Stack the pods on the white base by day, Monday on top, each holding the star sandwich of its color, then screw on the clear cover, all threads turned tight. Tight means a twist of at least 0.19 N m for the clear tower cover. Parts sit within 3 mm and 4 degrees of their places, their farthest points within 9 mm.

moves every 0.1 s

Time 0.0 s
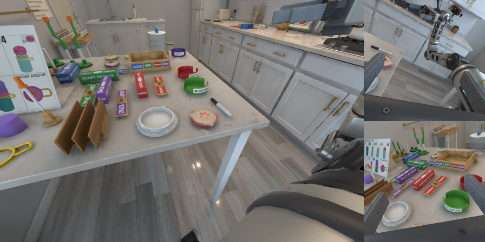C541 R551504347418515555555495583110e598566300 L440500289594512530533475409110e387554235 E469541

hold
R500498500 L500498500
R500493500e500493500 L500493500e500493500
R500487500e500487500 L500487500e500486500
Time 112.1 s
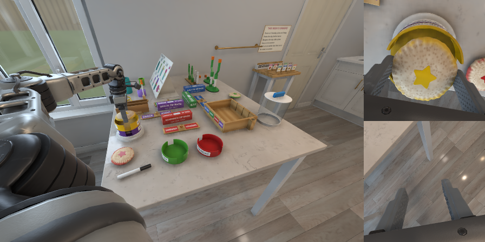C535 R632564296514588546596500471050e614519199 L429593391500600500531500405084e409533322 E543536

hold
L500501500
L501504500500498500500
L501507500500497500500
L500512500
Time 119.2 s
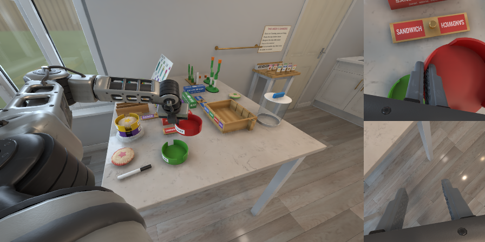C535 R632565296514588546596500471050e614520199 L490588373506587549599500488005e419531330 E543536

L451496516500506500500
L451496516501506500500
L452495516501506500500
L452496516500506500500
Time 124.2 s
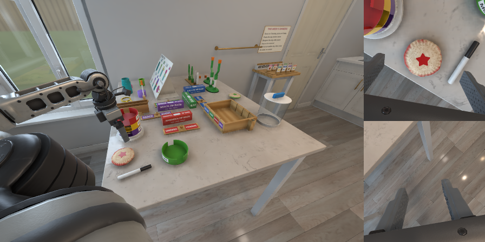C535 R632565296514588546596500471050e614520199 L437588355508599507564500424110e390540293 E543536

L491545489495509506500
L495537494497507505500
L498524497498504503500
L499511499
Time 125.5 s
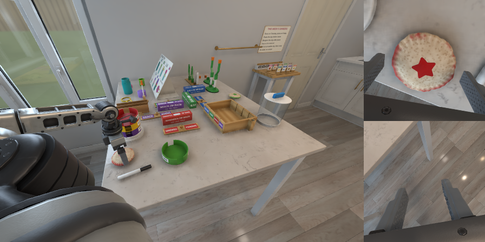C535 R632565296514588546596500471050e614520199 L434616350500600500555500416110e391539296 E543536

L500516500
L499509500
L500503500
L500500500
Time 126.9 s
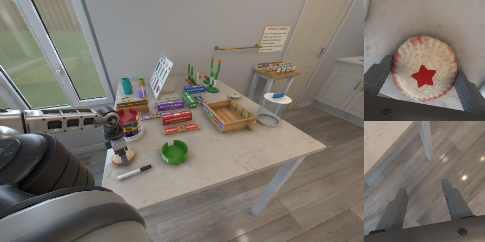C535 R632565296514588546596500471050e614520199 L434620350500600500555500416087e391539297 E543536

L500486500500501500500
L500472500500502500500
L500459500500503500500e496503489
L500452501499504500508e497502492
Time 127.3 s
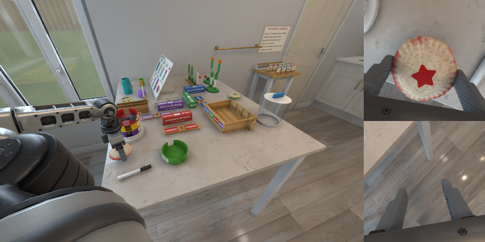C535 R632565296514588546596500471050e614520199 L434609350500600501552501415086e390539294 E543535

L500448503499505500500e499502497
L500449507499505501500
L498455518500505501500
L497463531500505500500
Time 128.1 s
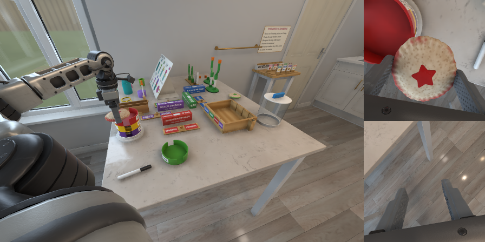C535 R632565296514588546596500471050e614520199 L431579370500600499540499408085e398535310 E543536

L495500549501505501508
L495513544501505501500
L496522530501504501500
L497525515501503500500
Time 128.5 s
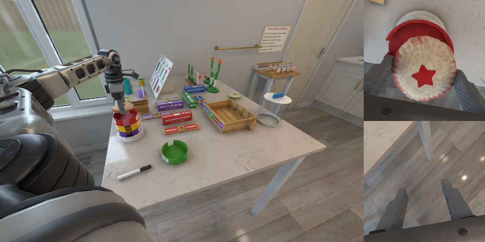C535 R632565296514588546596500471050e614520199 L429581390500600499533499405085e408533322 E543536

L498517505
hold
hold
hold
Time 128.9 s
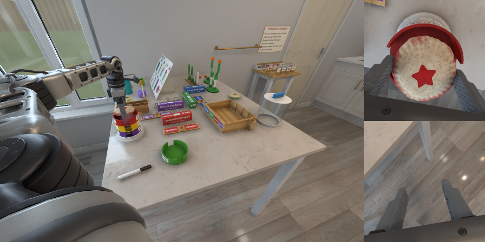C535 R632565296514588546596500471050e614520199 L429586391500600500531500405085e409533322 E543535

L500501500500499501500
L500503500500497501500
L501508500
L500512500500498500500
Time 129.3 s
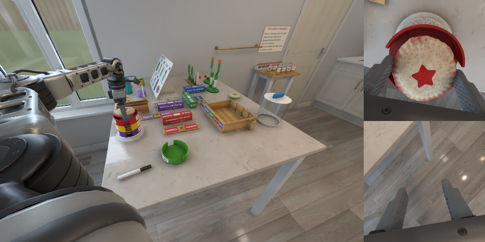C535 R632565296514588546596500471050e614520199 L429587391499600500534500406085e409533322 E543536

L500514500
L500514500
L500514500
L500513500
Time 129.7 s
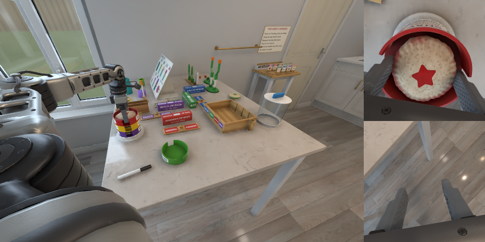C535 R632565296514588546596500471050e614520199 L429594391499600500535500406085e409533322 E543536

L500508500
hold
hold
L500500500500500500522
hold
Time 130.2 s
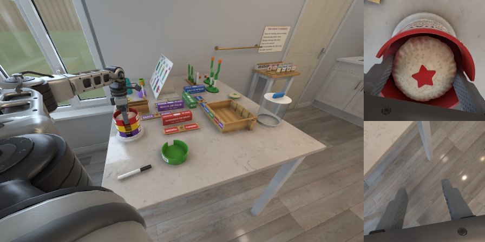C535 R632565296514588546596500471050e614520199 L429595391499600500535500406092e409534323 E543536

hold
hold
L500492500
L500479500
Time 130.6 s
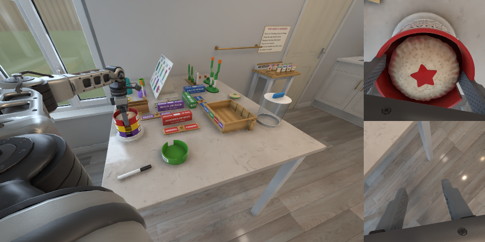C535 R632565296514588546596500471050e614520199 L429594391499600500535500406107e409533323 E543535

L503467498501497499500
L509460496502491497500
L520464491502486495500
L532477485503483494500
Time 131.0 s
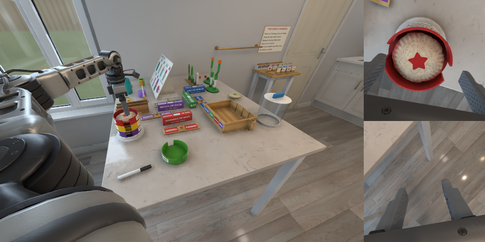C535 R632565296514588546596500471050e614520199 L433579389503600502545500411107e407533321 E543535

L541492481503483494460
L543503480503483495460
L543509480504483495460e495503495
L543511480504483495460e496504496
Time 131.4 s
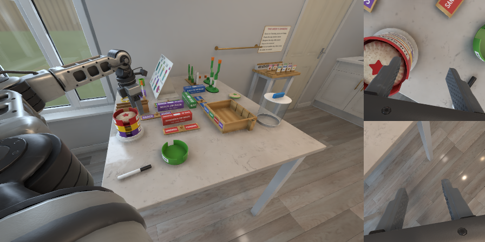C535 R632565296514588546596500471050e614520199 L451578381510599510566501425066e404533318 E543535

L542512480504483495464e499502499
L542512481505483495500e502500502
L542512481505483495500
L542512481505482496500
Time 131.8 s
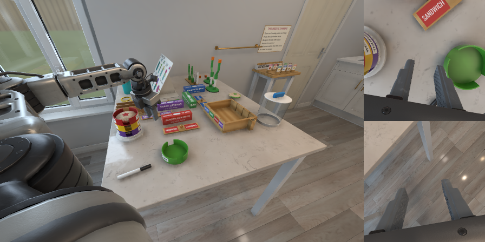C535 R632564296514588546596500471050e614519199 L469583373513597520583501444030e405533318 E543536

L541512481506482496500
L541512481506483497500e518498517
Re499498500 L541512481506483497500e524496521
L540512481506483497500
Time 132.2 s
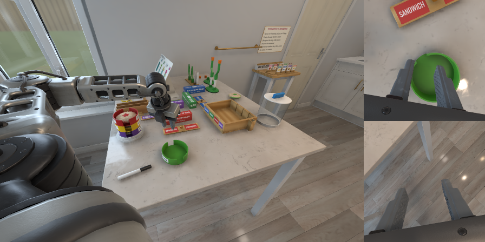C535 R632565296514588546596500471050e614519199 L487589364510594531594501467030e413533326 E543535

L539513482507482498500
L537519481506482499500
L531522485506484498500
L520522490505488499500
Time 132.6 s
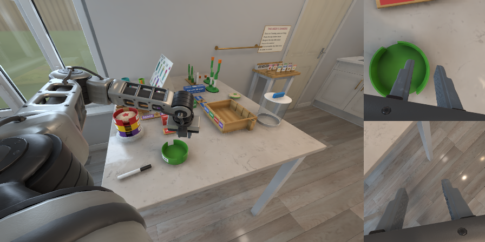C535 R632564296514588546596500471050e614519199 L501595358504591541599501488030e430533336 E543535

L510517495503492499500
L504508499501496499500
L500502500
hold
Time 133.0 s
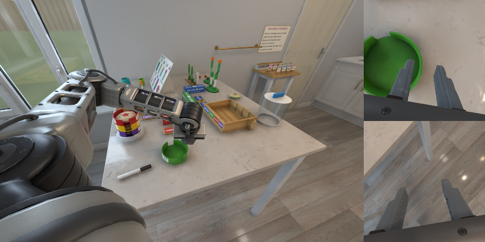C535 R632564296514588546596500471050e614519199 L505601356501589545600500498030e435535338 E543536

hold
L500512499
L499523498
L499527498
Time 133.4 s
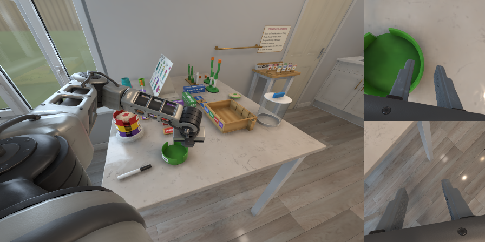C535 R632564296514588546596500471050e614519199 L505604355501590545600500498030e436536339 E543535

L500523499
L500521499
L500518500
L500511500
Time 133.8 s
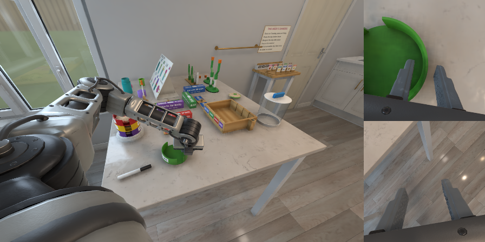C535 R632564296514588546596500471050e614519199 L505615355501590545600500498030e438540339 E543535

hold
hold
L500500500500500500470
hold
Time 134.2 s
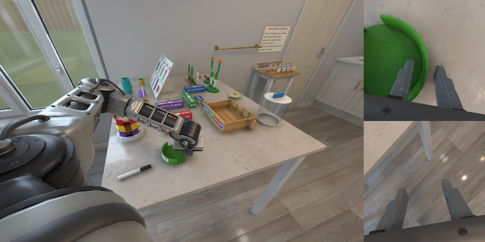C535 R632564296514588546596500471050e614519199 L505616355501589545600500498022e438540339 E543535

hold
hold
hold
hold
L500486500
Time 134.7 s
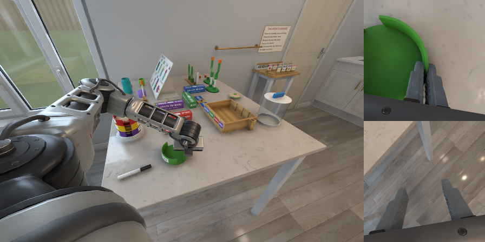C535 R632564296514588546596500471050e614519199 L505615355501590545600500498005e438540339 E543535

L500470500500501500500
L499456501
Re500500499 L497450502500501501500e488481496
L494447503500502501500e486481496
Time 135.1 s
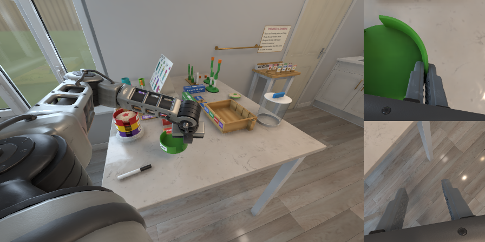C535 R632565296514588546596500471050e614519199 L504599356501589545600500497005e433535338 E543536

L490447505500502500500e483484492
L484451508500502500500
L478455511
L469465516500502500500
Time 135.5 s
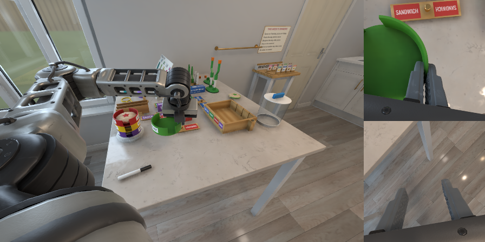C535 R632565296514588546596500471050e614520199 L496576359503589545600500494005e424530334 E543536

L460476521
L455489523500502500500
L453498524
L452502524501502501500
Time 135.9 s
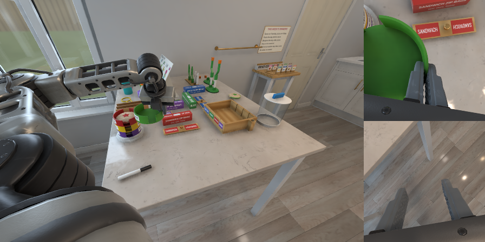C535 R632565296514588546596500471050e614520199 L477572369504590544600500491005e409532322 E543536

L452502524e474510472
L452502524500502501500e480511474
L453502524500502500500e483511477
L453502524500502500500
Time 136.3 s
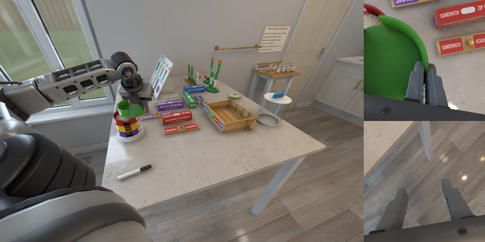C535 R632565296514588546596500471050e614519199 L456573380506589544599500488005e399536311 E543536

L452503524
L452503524501502501500
L454505523501502500500
L462507519
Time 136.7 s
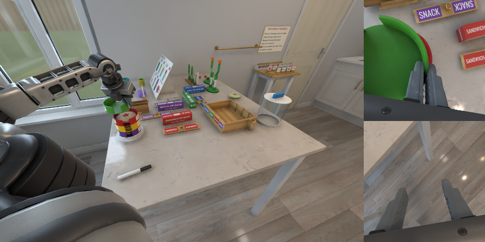C535 R632565296514588546596500471050e614520199 L436575390507589544599499486005e395538305 E543536

L473508514500501501500
L486505507500501501500
L496502502
hold
